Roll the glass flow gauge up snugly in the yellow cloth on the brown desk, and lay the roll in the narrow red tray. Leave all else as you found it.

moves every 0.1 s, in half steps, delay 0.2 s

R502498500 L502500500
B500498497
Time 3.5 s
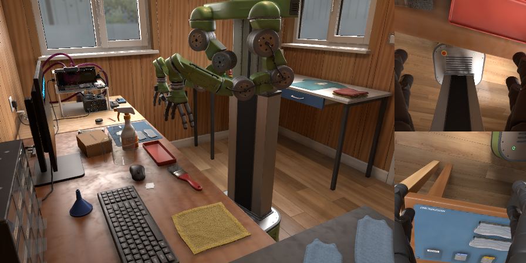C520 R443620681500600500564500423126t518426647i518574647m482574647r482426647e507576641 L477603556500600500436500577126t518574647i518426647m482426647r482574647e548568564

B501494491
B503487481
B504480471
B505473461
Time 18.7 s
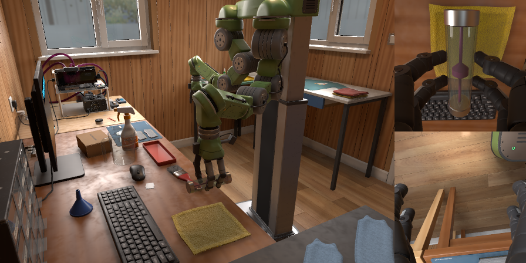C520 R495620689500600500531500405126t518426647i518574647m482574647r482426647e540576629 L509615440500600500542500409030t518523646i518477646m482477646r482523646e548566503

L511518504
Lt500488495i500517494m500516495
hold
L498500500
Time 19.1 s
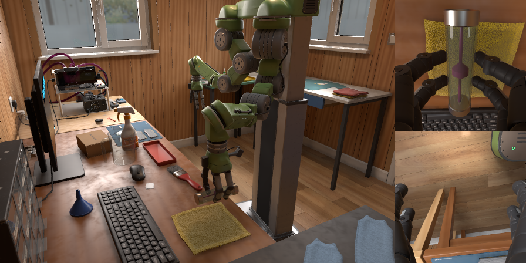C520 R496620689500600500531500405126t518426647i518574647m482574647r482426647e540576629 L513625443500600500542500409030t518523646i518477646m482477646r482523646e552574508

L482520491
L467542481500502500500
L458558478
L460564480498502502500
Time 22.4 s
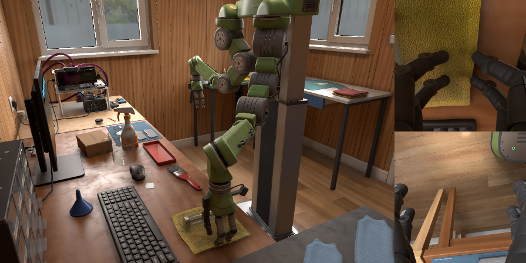C520 R496620689500600500531500405126t518426647i518574647m482574647r482426647e540576629 L513642416500600500541500409027t518522647i518478646m482478646r482522646e546571486

L503508495
L502504502
L503500504t500498500i500502500m500502500r500498500
L503500504t500495500i500504500m500504500r500495500
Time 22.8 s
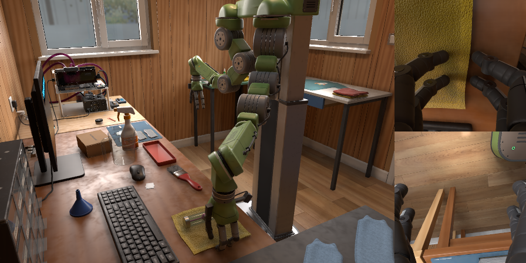C520 R496620689500600500531500405126t518426647i518574647m482574647r482426647e540576629 L514644414497600509541509409027t518522647i518478646m482478646r482522646e545567479

Li500504500m500504500
Lt500495500i500504500m500505500r500495500
L500502500t500495500i500505500m500505500r500495500
L500504502t500495500i500505500m500505500r500495500
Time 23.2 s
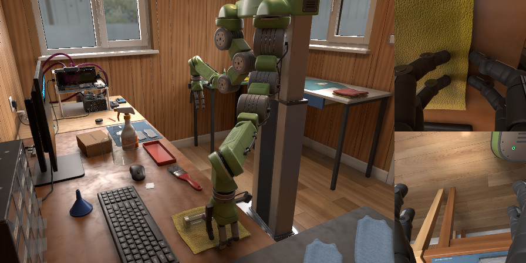C520 R496620689500600500531500405126t518426647i518574647m482574647r482426647e540576629 L515645414497600508541509409021t518518647i518481646m482480646r482518646e546568479

Lt500495500i500505500m500505500r500495500
Lt500495500i500505500m500505500r500495500
L502504502t500495500i500505500m500506500r500495500
L502506500t500495500i500506500m500506500r500495500
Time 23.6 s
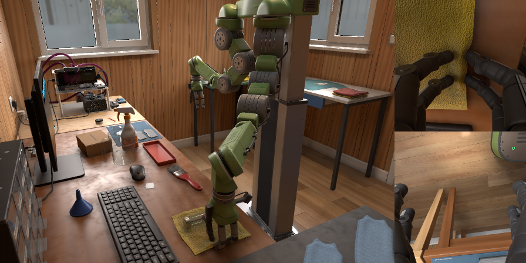C520 R496620689500600500531500405126t518426647i518574647m482574647r482426647e540576629 L514645414496600508541509409011t518512646i518484647m482484647r482513646e545568479

Lt500495500i500506500m500506500r500495500
Lt500495500i500506500m500506500r500495500
Lt500494500i500502499m500504499r500494500
Lm500502499r500494500
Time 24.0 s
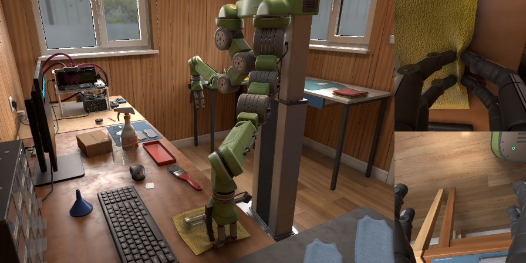C520 R496620689500600500531500405126t518426647i518574647m482574647r482426647e540576629 L514645414496600508541509409003t518507647i518487648m482488647r482508647e545567479

Lt500497498i500505498m500505498r500497498
L502506502t500494497i500512496m500512496r500492496
L503506504t500491495i500518494m500517494r500488494
Lt500488494i500520492m500519492r500484492
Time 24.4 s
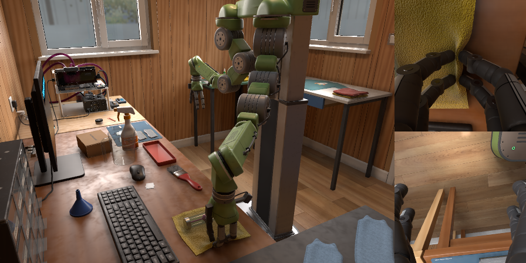C520 R496620689500600500531500405126t518426647i518574647m482574647r482426647e540576629 L514645414496600508541509409002t518504648i518486648m482487648r482505648e545567479

hold
hold
L503484504493500497500
L502468512489500494500
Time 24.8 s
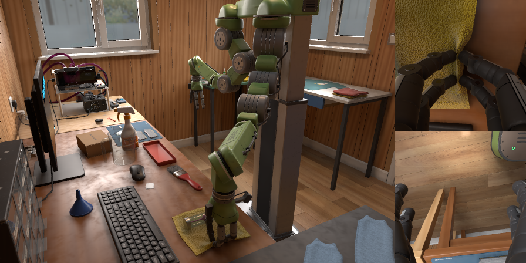C520 R495620689500600500531500405126t518426647i518574647m482574647r482426647e540576629 L514645414496600508541509409001t518505647i518488648m482489647r482506647e545567479

L494454525485500494500
L486448539483500493500
L473452563483500493500
L464464583483500493500
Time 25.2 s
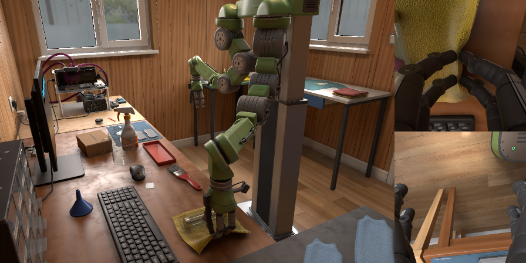C520 R495620688500600500531500405126t518426647i518574647m482574647r482426647e540576629 L514638417500600500541500409001t518505647i518488647m482489647r482506647e546570486

L461482587485500492500
L466496578484500490500
L473508563487500492500
L481514546491500495500
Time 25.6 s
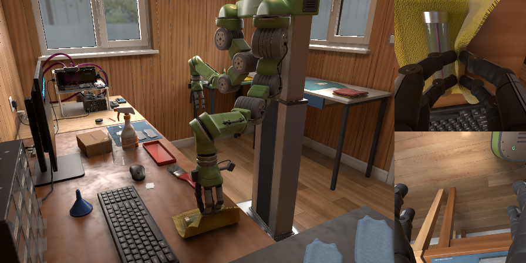C520 R495620689500600500531500405126t518426647i518574647m482574647r482426647e540576629 L506632433506599487541486410000t518505647i518488647m482489647r482506647e547576502

L488514528
L494510515i500517493m500517493r500484492
L499506506t500493496i500512495m500512495r500490495
Lt500503498i500503498m500502498r500501498
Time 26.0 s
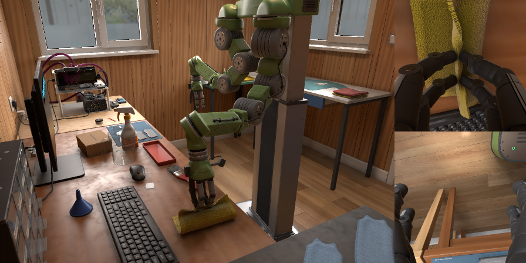C520 R495620689500600500531500405126t518426647i518574647m482574647r482426647e540576629 L503634441509598481540479411000t518505647i518488647m482489647r482506647e547579511

Lt500510499i500496499m500495499r500509499
Lt500510499i500495499m500494499r500510499
Lt500509500i500494500m500493500r500509500
Lt500503500m500497500r500504500
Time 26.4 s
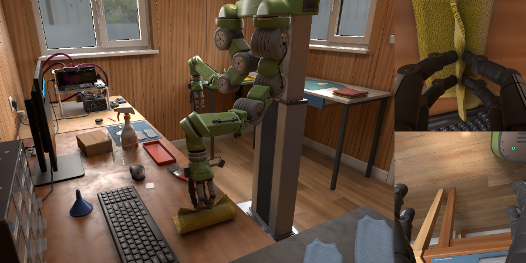C520 R495620689500600500531500405126t518426647i518574647m482574647r482426647e540576629 L502635441509598481540479411007t518511646i518488646m482488646r482510646e547580511

Li500499500
L501498504t500503500i500496500m500497500r500503500
L498500511t500509500i500491500m500491500r500509500
L495502519502500502500t500514500i500485500m500486500r500514500
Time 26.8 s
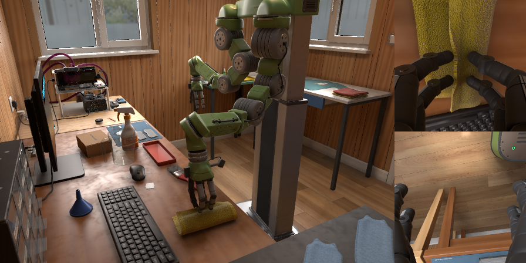C520 R495620689500600500531500405126t518426647i518574647m482574647r482426647e540576629 L502635441509598481540479411017t518516646i518484646m482483646r482517646e547580511

L492502524507500503500t500516500i500483500m500483500r500517500
L490502526509500505500
L490502526507500503500i500493500
L490502528505500503500
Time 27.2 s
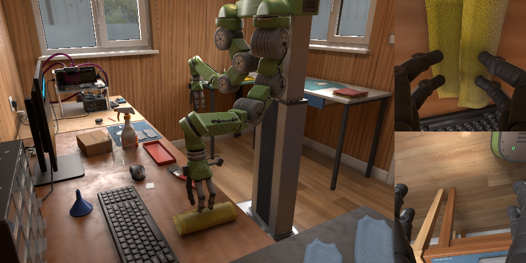C520 R495620689500600500531500405126t518426647i518574647m482574647r482426647e540576629 L501635445507598484540482410047t518532646i518469646m482469646r482531646e547580512

L490502526505500503500
L491500522505500503500
L496492513507500503500
L502482502509500503500
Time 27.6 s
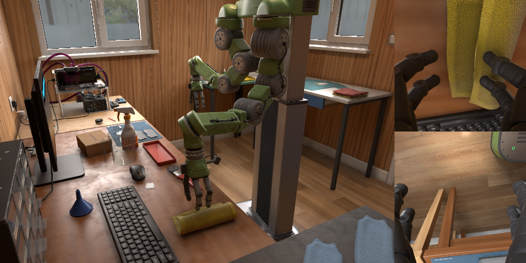C520 R495620689500600500531500405126t518426647i518574647m482574647r482426647e540576629 L498636451505599488541487410055t518536646i518464646m482464646r482536646e548580514

L514466473509500503500
L524458450509500505500
L530472436511500506500
L529494439511500504500
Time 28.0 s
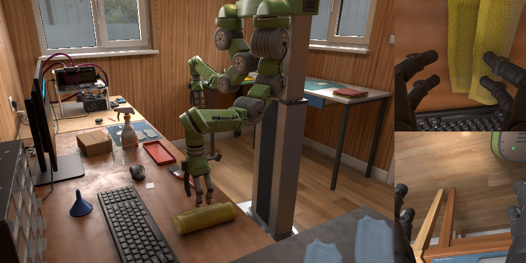C520 R495620689500600500531500405126t518426647i518574647m482574647r482426647e540576629 L499631448503600493541492409055t518536646i518464646m482464646r482536646e547578512

L520500460507500503500
L508498487502500502500
L502498502
hold
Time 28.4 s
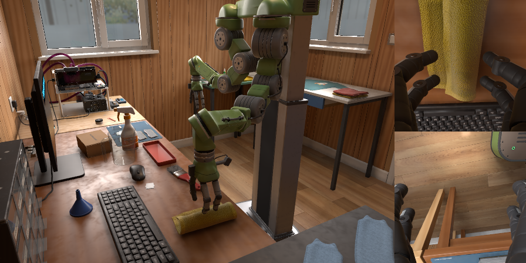C520 R495620689500600500531500405126t518426647i518574647m482574647r482426647e540576629 L504630438500600500541500409055t518536646i518464646m482464646r482536646e546574503

hold
hold
L504522489511500504500
L507544481520500509500
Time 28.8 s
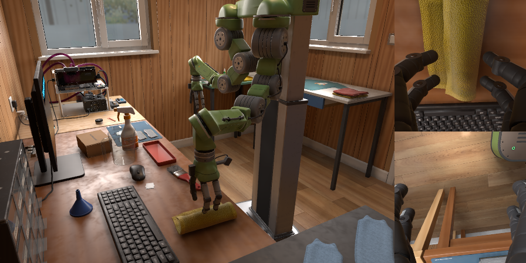C520 R496620689500600500531500405126t518426647i518574647m482574647r482426647e540576629 L504629439500600500541500409055t518536646i518464646m482464646r482536646e546574502

L507550483524500510500
L505544491522500511500t500498500i500503500m500503500r500497500
L504532497515500508500t500492500i500508500m500508500r500492500
L504518499509500505500t500488500i500512500m500512500r500488500
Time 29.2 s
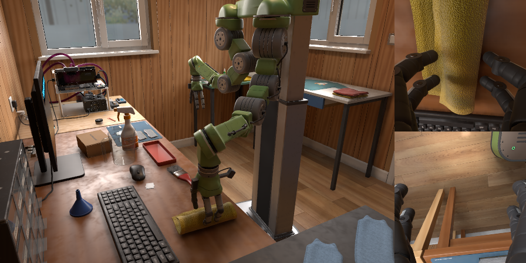C520 R495620689500600500531500405126t518426647i518574647m482574647r482426647e540576629 L505638436495599514541515410055t518536646i518464646m482464646r482536646e546574496

Lt500498500i500501500m500501500r500499500
Lt500495499i500509498m500509498r500491498
Lt500489497i500517496m500516496r500484496
Lt500485496i500521494m500521494r500479494
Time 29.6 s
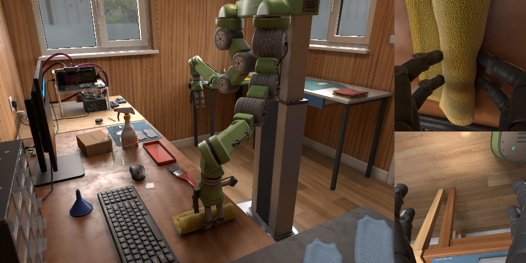C520 R496620689500600500531500405126t518426647i518574647m482574647r482426647e540576629 L505642435492598520540522411042t518529647i518470647m482471647r482529647e545573491

Lm500519495
hold
hold
L501496504487500496500
L499492506474500490500
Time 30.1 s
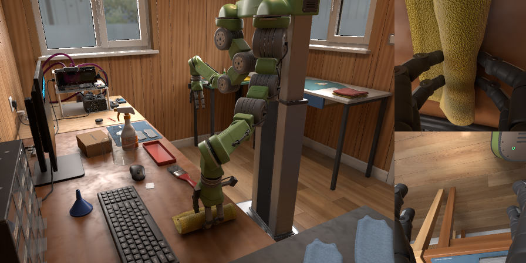C520 R496620689500600500531500405126t518426647i518574647m482574647r482426647e540576629 L505642436492598520540522411037t518527646i518473646m482474646r482527646e546574491

L498492511468500487500e502518552
L498494511467500485500e502516550
L498498511469500485500e502518548
L496500511470500487500e503522546
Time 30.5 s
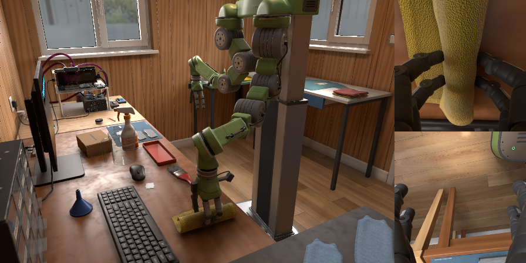C520 R496620689500600500531500405126t518426647i518574647m482574647r482426647e540576629 L505641436499600502541502409037t518527646i518473646m482474646r482527646e546577499

L496500511468500487500e505520546
L496500513468500487500
L496500513468500487500
L496504515470500487500i500519495
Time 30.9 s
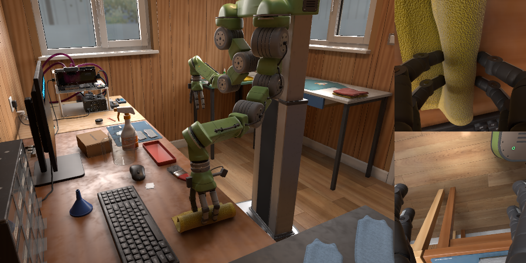C520 R495620689500600500531500405126t518426647i518574647m482574647r482426647e540576629 L504641438510597479540477411037t518527646i518473646m482473646r482527646e547581509

L498502511480500491500t500492498i500513497m500512497r500487497
L499500506491500495500t500501500i500501500m500501500r500499500
Lt500508500i500493500m500493500r500507500
L501498504496500499500t500509500i500492500m500491500r500508500
